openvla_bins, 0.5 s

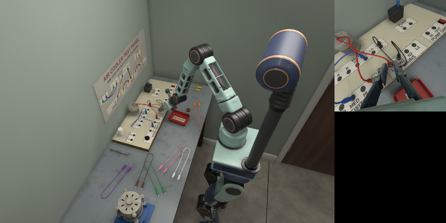R -37 -20 1666, -40 24 88, 72 -51 47, 22. Base. Camera 1245, -2 -69 -72

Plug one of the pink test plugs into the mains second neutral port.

135 105 94 128 128 128 41 128 128 128
